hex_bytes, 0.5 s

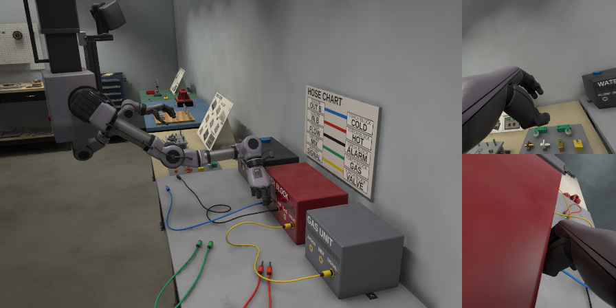R 114 656 1355, 9 99 9, 16 7 -98, 9, tips 13 35 124, 21 58 126, 5 59 125, -12 43 56, -28 40 51. L -341 467 1985, 68 74 -4, -66 58 -48, 41, tips 15 -19 124, 23 -75 125, 5 -74 125, -13 -75 122, -34 -75 109. Base. Camera 726, -1 32 95, 100 3 0

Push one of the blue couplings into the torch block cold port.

8907E5813800800800FFF8068147ED8007F37FA8007F37FA80080080080080080080080080080080080092E800800800800800800800800800800800800800800800800800800
